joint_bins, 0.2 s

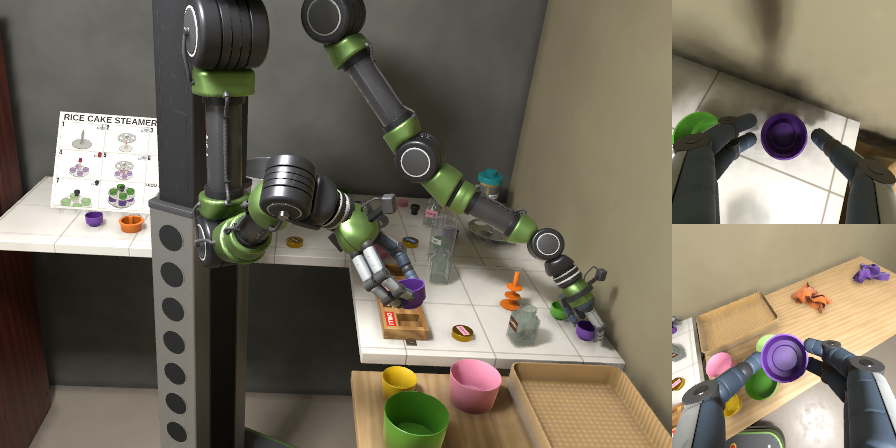R joints 39 -4 138 66 -109 69, 473 -324 1245, 76 2 -65, 2 -100 0, 41, tips 0 -29 145, 12 29 147, -12 29 146. L joints 2 35 37 28 -26 98, 772 269 935, 39 38 -84, 67 -74 -2, 59, tips 0 39 145, 12 -38 147, -12 -37 146. Torso joints 817. Base. Camera 674 -1130 1708, -34 85 -41, 91 40 8

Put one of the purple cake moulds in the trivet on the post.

128 128 128 128 128 128 53 128 128 128 128 128 128 128 128 128 128 128 128 128 128 128 121 128 128 128 128 128 128 128 128 128 128 128 128 128
